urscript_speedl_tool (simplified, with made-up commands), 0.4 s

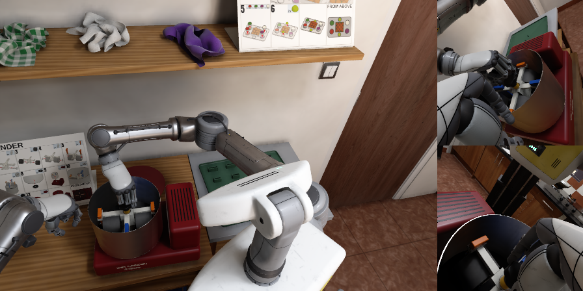R -239 853 642, 1 100 -1, 58 -2 -81, 26, tips 14 21 134, 16 81 136, 7 47 80, -11 43 71. L -366 787 484, -7 100 6, -62 0 -78, 10, tips 15 -32 134, 16 -70 136, 7 -46 80, -11 -43 71. Base. Camera 1915, 5 67 74, 100 -7 0

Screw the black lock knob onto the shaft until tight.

right: speedl(in_tool([-0.032, 0.024, 0.006, 0.00, 0.00, 0.00]), a=5)
right: rq_move(191)
right: set_thumb([0.000, 0.000, 0.000])
right: set_index([0.000, 0.000, -0.002])
right: set_middle([0.000, 0.000, 0.000])
right: set_ring([0.000, 0.000, 0.000])
left: speedl(in_tool([0.000, 0.001, 0.000, 0.00, 0.00, 0.00]), a=5)
left: rq_move(229)
left: set_thumb([0.000, 0.000, 0.000])
left: set_index([0.000, 0.000, 0.000])
left: set_middle([0.000, 0.000, 0.000])
left: set_ring([0.000, 0.000, 0.000])
set_base([0.000, 0.000, 0.000])
